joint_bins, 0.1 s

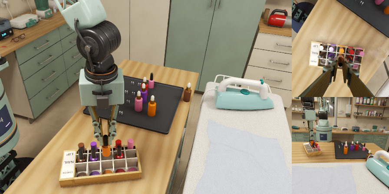R joints 5 32 118 0 30 -121, 678 -56 149, -1 0 -100, 89 45 -1, 14. Torso joints 148. Camera 956 -569 729, -22 78 -58, 95 30 4

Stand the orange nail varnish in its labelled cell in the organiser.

128 132 129 128 123 128 14 128
